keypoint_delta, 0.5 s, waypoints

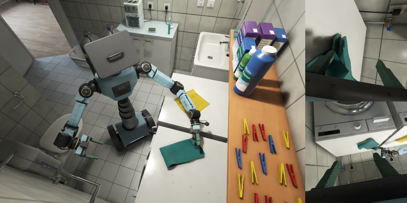R -354 913 306, 81 57 -10, 12 -1 99, 80. L 289 1044 392, 5 32 -94, -20 -92 -33, 100. Camera 1975, -2 81 59, 100 3 0

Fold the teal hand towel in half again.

R616518530467504465509504455 L509501510500497501495499499
